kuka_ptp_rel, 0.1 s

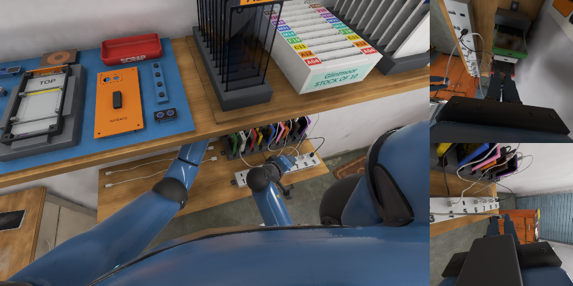R joints -6 -30 135 -57 -85 -15, 315 -376 195, 31 -81 -50, 8 -50 86, 15. L joints -39 36 77 23 -92 -45, 505 -243 219, 0 -50 -86, 100 1 0, 11. Torso joints 819. Base. Camera 94 -14 839, 50 -14 -85, -27 -96 0

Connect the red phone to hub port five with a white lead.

R: PTP_REL {A1 -0.63, A2 -0.12, A3 0.16, A4 -0.28, A5 -0.49, A6 0.31}
R: GRIP(0.0)
L: PTP_REL {A1 -0.53, A2 0.99, A3 -1.28, A4 -0.15, A5 0.55, A6 0.32}
L: GRIP(0.0)
